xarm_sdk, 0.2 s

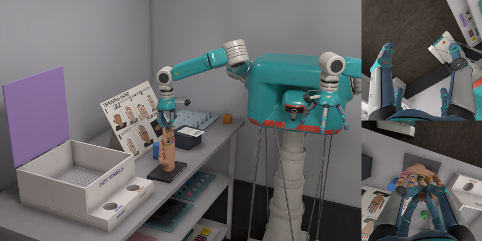R 393 -479 218, 1 2 -100, 83 -56 0, 10, tips 0 -12 123, 11 0 123, 0 11 122, -12 0 122. L 488 147 349, 0 0 -100, 0 -100 0, 126, tips 0 73 123, 73 0 123, 0 -73 123, -73 0 123. Base. Camera 2021 205 921, -87 -33 -36, -36 93 0
right.set_servo_cartesian([393.3, -479.2, 218.3, 179.9, -1.1, 55.7])
right.set_gripper_position(68)
right.move_thumb(0.0, -12.1, 122.9)
right.move_index(11.4, 0.0, 122.6)
right.move_middle(0.0, 11.3, 122.4)
right.move_ring(-12.0, 0.0, 122.1)
left.set_servo_cartesian([488.4, 147.3, 348.9, 180.0, 0.1, 0.0])
left.set_gripper_position(850)
left.move_thumb(0.0, 72.7, 123.1)
left.move_index(72.8, 0.0, 123.1)
left.move_middle(0.0, -72.8, 123.1)
left.move_ring(-72.8, 0.0, 123.1)
base.move(0.0, 0.0, 0.0)

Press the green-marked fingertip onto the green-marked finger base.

right.set_servo_cartesian([393.5, -479.7, 215.8, 180.0, -1.1, 55.7])
right.set_gripper_position(0)
right.move_thumb(0.0, 4.1, 113.4)
right.move_index(-11.6, 0.0, 107.6)
right.move_middle(0.0, -11.7, 107.4)
right.move_ring(10.1, 0.0, 108.0)
left.set_servo_cartesian([488.4, 147.3, 348.5, 180.0, 0.1, 0.0])
base.move(0.1, 0.1, 0.0)
